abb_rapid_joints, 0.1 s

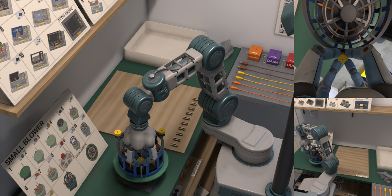R joints 16 -76 10 98 0 72 -105, 406 267 1038, 0 0 -100, -96 27 0, 19, tips 0 -19 157, 20 0 157, 0 18 157, -18 0 157. Torso joints 590. Base. Camera -26 1258 2218, 29 -71 -64, -93 -36 -2
MoveAbsJ [16.4,-75.7,10.2,97.7,-0.2,72.3,-105.2], vmax, fine, tool0;
g_MoveTo 18.8;
Set_thumb [0.0,-19.4,156.8];
Set_index [19.5,0.0,156.5];
Set_middle [0.0,18.5,156.8];
Set_ring [-18.2,0.0,157.0];
Set_torso [590.1];
Set_base [0.0,0.0,0.0];

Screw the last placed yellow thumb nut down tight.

MoveAbsJ [15.1,-74.0,9.0,98.9,-0.3,72.1,-78.8], vmax, fine, tool0;
g_MoveTo 3.8;
Set_thumb [0.0,-13.0,153.5];
Set_index [8.7,0.0,151.1];
Set_middle [0.0,8.4,151.5];
Set_ring [-6.5,0.0,152.1];
